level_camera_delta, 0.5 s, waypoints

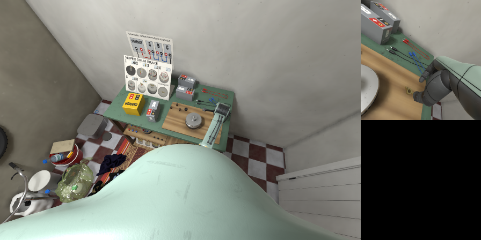R 265 833 533, 1 100 -1, 42 1 91, 19, tips 20 30 148, 20 83 150, 8 53 90, -13 48 80. Camera 928, 0 86 51, 100 0 0

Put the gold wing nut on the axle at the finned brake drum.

R498561503501508501499t500500500i500499500m499500499r500500500
